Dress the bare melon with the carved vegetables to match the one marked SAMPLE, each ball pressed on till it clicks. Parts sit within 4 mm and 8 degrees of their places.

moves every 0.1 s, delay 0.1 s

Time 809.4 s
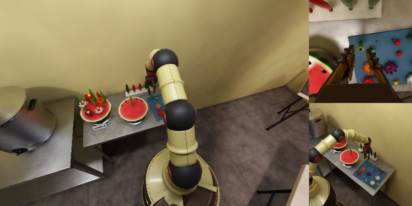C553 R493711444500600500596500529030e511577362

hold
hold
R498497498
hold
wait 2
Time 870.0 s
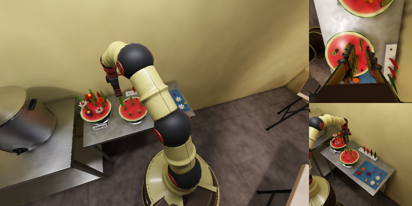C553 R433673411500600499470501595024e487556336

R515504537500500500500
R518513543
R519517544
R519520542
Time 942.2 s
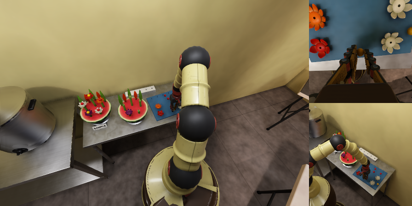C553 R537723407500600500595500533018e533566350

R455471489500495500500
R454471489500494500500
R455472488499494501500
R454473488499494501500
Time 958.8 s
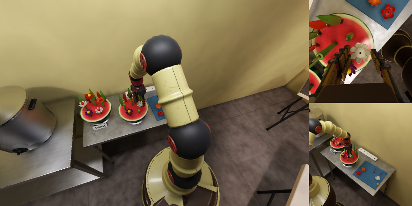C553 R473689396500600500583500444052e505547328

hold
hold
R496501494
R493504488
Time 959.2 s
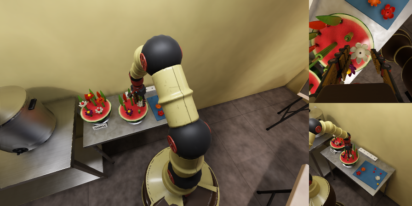C553 R472689396500600500583500444052e504547327

R492508486
R493511488
R496512492
R499510496
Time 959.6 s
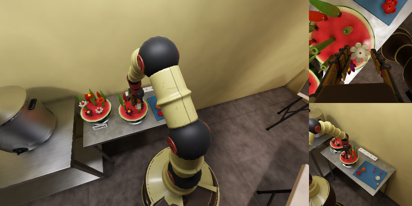C553 R469694391500600500583500444052e502548328

R501510499
R502512499
R501511499
R501509499
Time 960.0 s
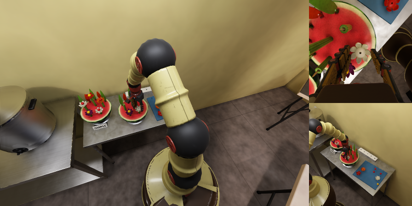C553 R469699391500600500583500444052e501551330

R501504499500500500496
R501501499500500500509
R501499499
hold
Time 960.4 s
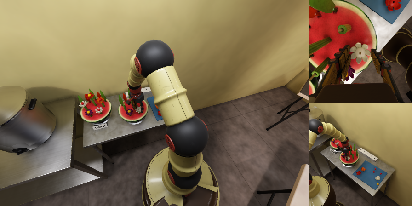C553 R469701391500600500583500444052e501552331

hold
hold
R501499499500500500490
R501499499500500500510
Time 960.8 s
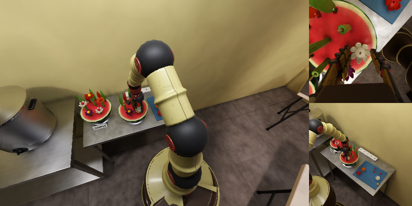C553 R469701391500600500583500444051e501551331

R501499499500500500490
R501499499500500500497
hold
R501498500500500500495
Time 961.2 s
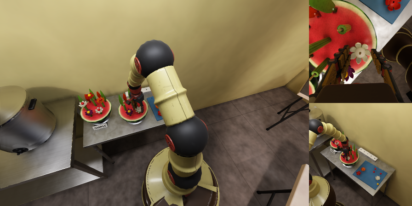C553 R470701391500600500583500444058e501552331

hold
R501498499500500500497
hold
hold
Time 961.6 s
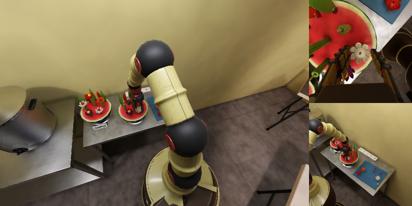C553 R470701391500600500583500444053e501552331

R501499499500500500513
hold
hold
hold
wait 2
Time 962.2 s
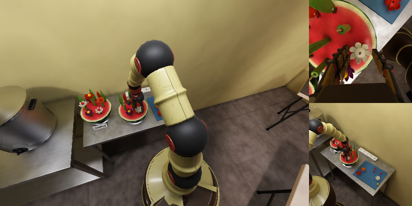C553 R470701391500600500583500444066e501552331

hold
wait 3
R500496499
R500493499
R501486500
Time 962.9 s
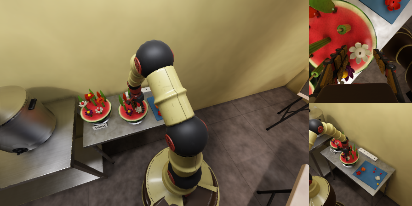C553 R469700391500600500583500444066e501551330

R502478500500499500467
R506467504500496500500
R513461509500493500500
R523468518500490500500
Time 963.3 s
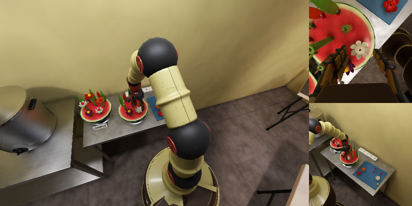C553 R471690392500600500585500448066e505545325

R531482525500488500500
R537497531500487500500
R539508532500486499500
R539514531500486499500
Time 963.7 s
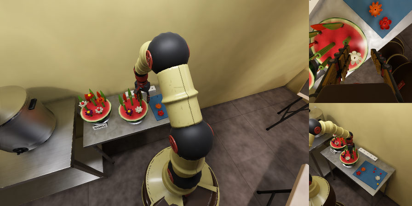C553 R484684404499600500593501464045e511547331

R538518530501486499500
R538521529501486499500
R537523528501486499500
R535525528501486500500
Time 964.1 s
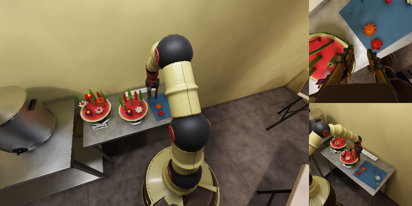C553 R502694418500600499599500487033e517554342

R534526528501486500500
R534528527501486499500
R533529526502486499500
R532530525502486499500
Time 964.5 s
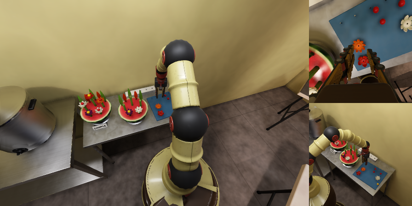C553 R516707430499600499600501508033e523566354

R531530525501486499500
R530531524501487499500
R527530522502489499500
R520523515502494500500
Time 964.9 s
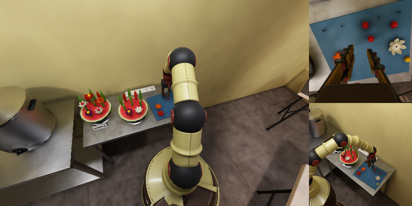C553 R529721440500600499596501526033e529579364

R512514509
R505506504
R502502501501500499500
hold
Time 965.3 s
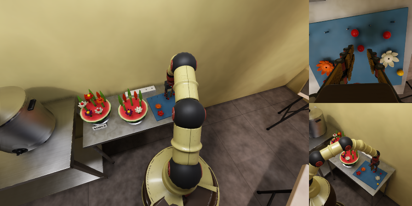C553 R532725443500600500596500528033e531584367

hold
hold
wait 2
R499498498
hold
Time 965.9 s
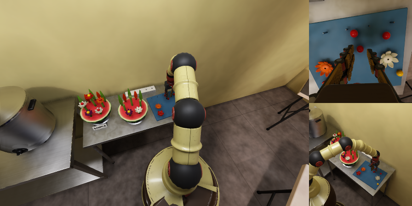C553 R533726443500600500596500528033e531584367

R499498498
hold
hold
R500502499
R500507499
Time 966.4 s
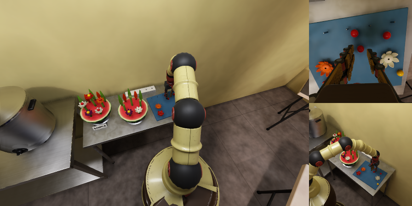C553 R532726443500600500596500528033e531584367

R500510499
R499510499
R499508498
R500506498
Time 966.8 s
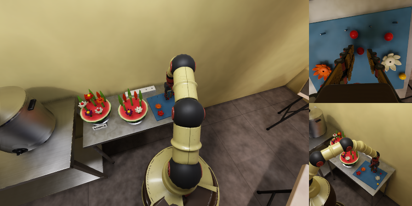C553 R532731443500600500596500528033e531587368

R500502499
hold
hold
R500498498500500500467
hold
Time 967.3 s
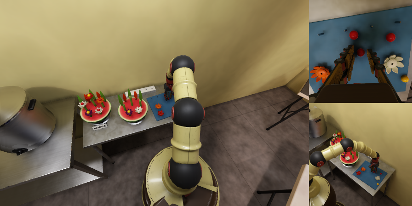C553 R532732443500600500596500528033e531588369

hold
hold
hold
hold
hold
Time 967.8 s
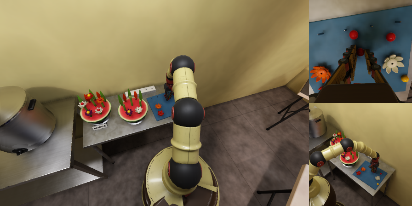C553 R532732443500600500596500528019e531588369

hold
hold
hold
hold
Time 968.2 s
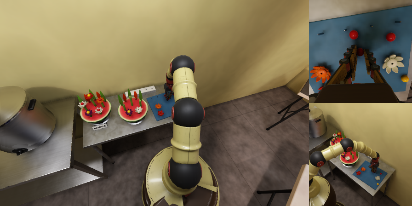C553 R532732443500600500596500528018e531588369

hold
R500496499
R500492499
R499484498
R496475495
R487464489
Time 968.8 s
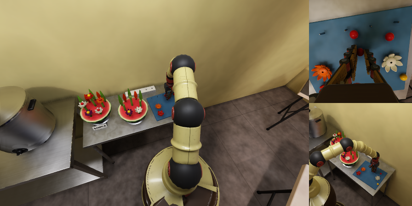C553 R532727443500600500596500528018e531584366

R478457482
R471456476
R467460473
R465464472
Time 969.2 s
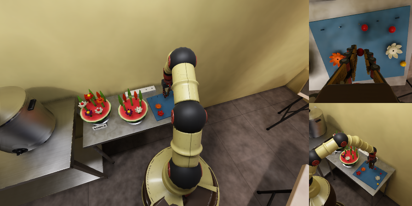C553 R520709434500600501596499528018e525568356

R464467471
R463468469
R461470468
R460472467
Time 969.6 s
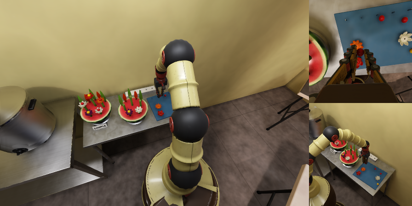C553 R505696422500600501596499528018e518556344

R460474467
R459477467
R458479466
R457483465
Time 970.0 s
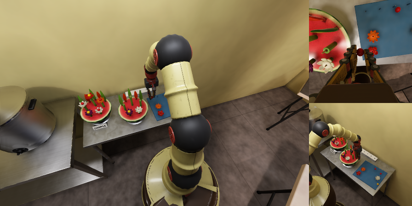C553 R488687408501600501596499528018e511548332

R457488465
R461499468
R467509473
R479515483
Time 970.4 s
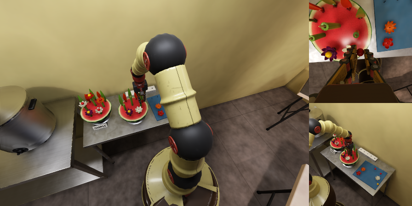C553 R473685397501600501596499528018e505546326

R490516492
R498511497
R501505499
hold
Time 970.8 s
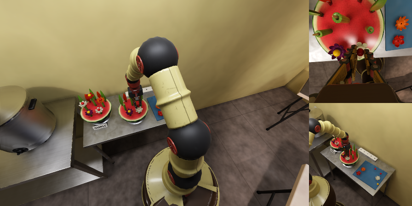C553 R469691393501600500596500528018e503548327

R501499499
hold
hold
hold
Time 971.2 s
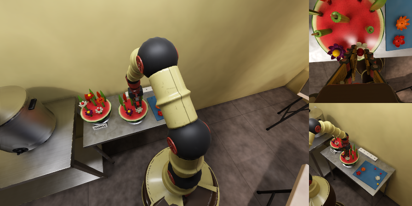C553 R469691393500600500596500528018e503548327

hold
R502499500
hold
hold
hold
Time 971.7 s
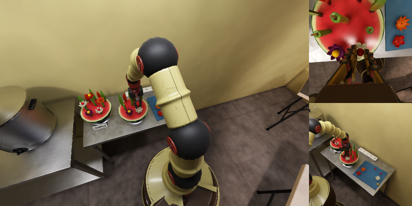C553 R469691394500600500596500528018e503548327

R502501495
R503504492
R503506493
R502507496
R501508498
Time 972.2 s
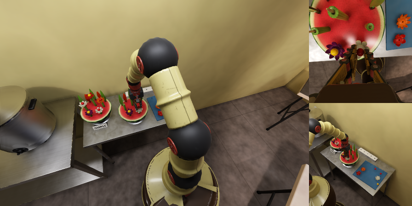C553 R470694391500600500596500528018e502549328

R500508499
R501507499
R501507499
R501507499
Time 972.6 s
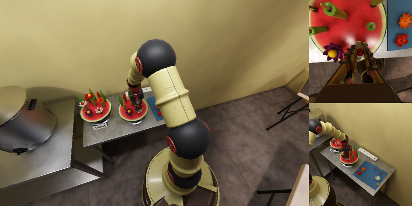C553 R470698391500600500596500528018e502550329

R501509499
hold
hold
R501505499
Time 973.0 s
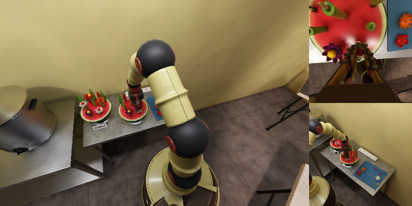C553 R469698392500600500596500528018e500551331

R501502499
R501499499
R501497499
R501496499
